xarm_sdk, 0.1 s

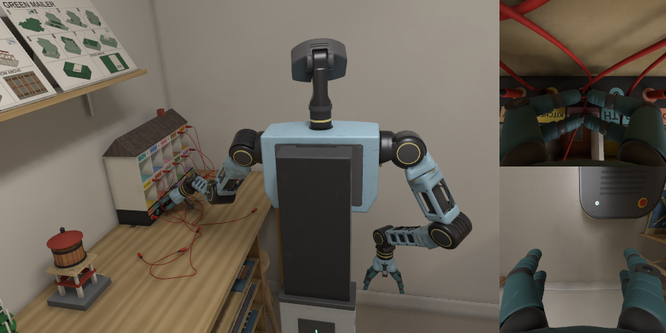R 265 -199 657, 0 0 -100, 0 100 0, 112, tips 19 -66 131, 19 66 131, -19 66 131, -19 -66 131. L 401 766 880, 2 83 -56, -100 3 0, 6, tips 19 12 107, 19 -10 107, -19 -9 107, -19 9 107. Base. Camera -1066 -128 1681, 89 28 -36, 27 -96 -8
right.set_servo_cartesian([264.7, -199.1, 657.4, -179.9, -0.1, -180.0])
right.set_gripper_position(850)
right.move_thumb(18.6, -65.9, 131.1)
right.move_index(18.6, 65.7, 131.2)
right.move_middle(-18.6, 65.7, 131.2)
right.move_ring(-18.6, -65.7, 131.2)
left.set_servo_cartesian([401.1, 766.1, 879.7, -179.7, 56.0, -91.2])
left.set_gripper_position(45)
left.move_thumb(18.5, 11.9, 107.4)
left.move_index(18.6, -10.2, 107.3)
left.move_middle(-18.6, -8.8, 107.0)
left.move_ring(-18.6, 8.9, 106.7)
base.move(0.0, 0.0, 0.0)

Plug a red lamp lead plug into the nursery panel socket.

right.set_servo_cartesian([264.7, -199.5, 657.2, -179.9, -0.1, -180.0])
left.set_servo_cartesian([401.0, 765.3, 880.4, -179.7, 56.1, -91.2])
left.set_gripper_position(161)
left.move_thumb(18.5, 18.4, 109.4)
left.move_index(18.6, -18.2, 108.9)
left.move_middle(-18.6, -16.2, 108.7)
left.move_ring(-18.6, 16.4, 108.8)
base.move(0.0, -0.3, 0.0)
